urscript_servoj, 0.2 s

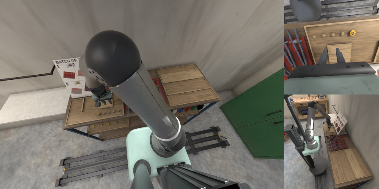R joints -55 26 -11 117 8 38 39, 351 320 80, 0 -1 -100, 0 100 -1, 28. Torso joints 507. Base. Camera 0 137 684, 52 -10 -85, -19 -98 0
servoj([-0.9664, 0.4524, -0.1976, 2.0376, 0.1345, 0.6718, 0.6839])
rq_move(190)
set_torso([0.507])
set_base([0.000, 0.000, 0.0000])

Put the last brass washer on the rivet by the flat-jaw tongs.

servoj([-1.0546, 0.4892, -0.1819, 1.9775, 0.1343, 0.6929, 0.7913])
